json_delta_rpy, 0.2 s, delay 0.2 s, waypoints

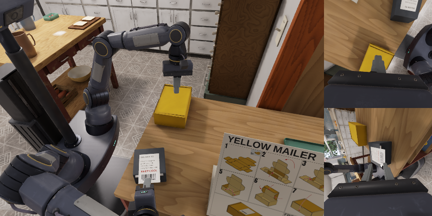R 491 -249 140, -24 78 -57, 18 -54 -82, 30. L 512 134 219, -1 -17 -99, -95 -30 6, 0. Base. Camera 613 -464 710, -19 69 -70, 97 22 -5

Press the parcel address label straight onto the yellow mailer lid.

{"right": {"position": {"x": -3.2, "y": 11.9, "z": -52.5}, "rotation": {"roll": 26.3, "pitch": 8.1, "yaw": 2.4}}, "left": {"position": {"x": 0.0, "y": 0.1, "z": 0.0}, "rotation": {"roll": 0.4, "pitch": 0.1, "yaw": 0.0}}, "base": {"forward": 0.0, "left": -0.7, "turn_left": 0.0}}
